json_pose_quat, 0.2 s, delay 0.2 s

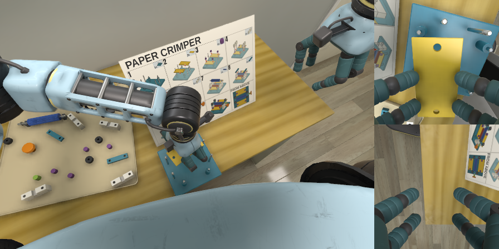R 323 -343 305, 0 0 -100, 97 24 0, 40, tips 19 -28 131, 19 28 131, -19 28 131, -19 -28 132. L 280 -42 103, 0 1 -100, -90 -44 0, 34, tips 19 25 111, 19 -25 111, -19 -25 111, -19 25 111. Base. Head -13 63. Camera 114 -16 602, 44 -10 -89, -22 -98 0
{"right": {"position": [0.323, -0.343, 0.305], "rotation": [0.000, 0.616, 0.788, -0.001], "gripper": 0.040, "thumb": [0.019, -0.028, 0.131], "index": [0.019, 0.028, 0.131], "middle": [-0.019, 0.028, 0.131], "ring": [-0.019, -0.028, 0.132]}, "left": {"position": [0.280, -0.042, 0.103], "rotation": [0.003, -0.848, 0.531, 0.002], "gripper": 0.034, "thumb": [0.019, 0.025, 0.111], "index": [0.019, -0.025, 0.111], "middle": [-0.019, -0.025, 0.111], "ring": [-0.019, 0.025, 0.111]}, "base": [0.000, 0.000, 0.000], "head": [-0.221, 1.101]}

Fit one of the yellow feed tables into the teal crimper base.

{"left": {"position": [0.282, -0.044, 0.101], "rotation": [-0.001, -0.783, 0.622, 0.001], "gripper": 0.019, "thumb": [0.019, 0.023, 0.110], "index": [0.019, -0.022, 0.110], "middle": [-0.019, -0.022, 0.110], "ring": [-0.019, 0.022, 0.110]}}
